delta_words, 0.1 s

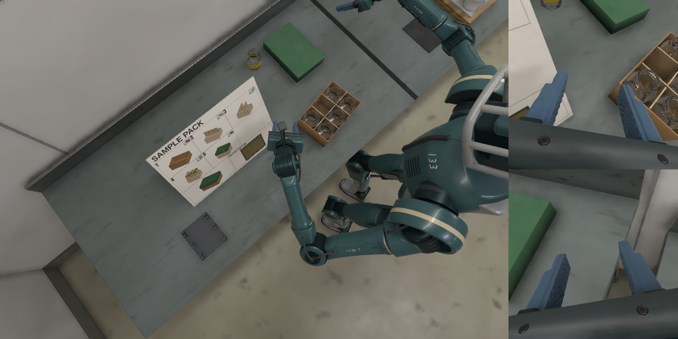R 345 991 889, -71 65 26, 32 -2 95, 55. L 108 955 363, 8 59 81, 100 -1 -9, 55. Base. Camera 1121, 0 98 21, 100 0 0

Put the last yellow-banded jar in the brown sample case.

R left 28 near 20 ccw 1 tipleft 1 open 11 L right 0 B500500500
